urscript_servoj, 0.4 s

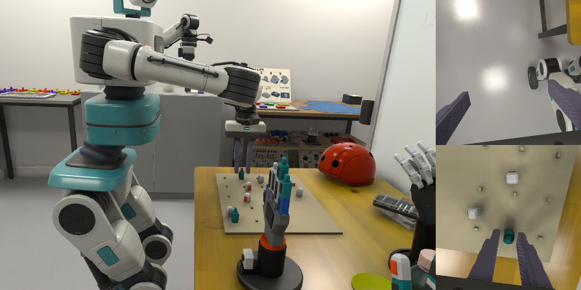R joints 80 9 -98 89 -99 80 -10, 421 16 44, 0 0 -100, -100 -2 0, 28. L joints 107 101 -73 139 -66 114 -138, 220 380 275, 0 0 -100, 0 -100 0, 128. Torso joints 326. Base. Camera 265 -973 432, 7 95 -29, 100 -5 5
servoj([1.4022, 0.1648, -1.7109, 1.5478, -1.7340, 1.4001, -0.1822]) # right
rq_move(199) # right
servoj([1.8705, 1.7714, -1.2777, 2.4244, -1.1435, 1.9910, -2.4046]) # left
rq_move(0) # left
set_torso([0.326])
set_base([0.000, 0.000, 0.0000])

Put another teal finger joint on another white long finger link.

servoj([1.3799, 0.1596, -1.7269, 1.5306, -1.7530, 1.3794, -0.1874]) # right
rq_move(255) # right
set_base([0.000, 0.000, 0.0003])
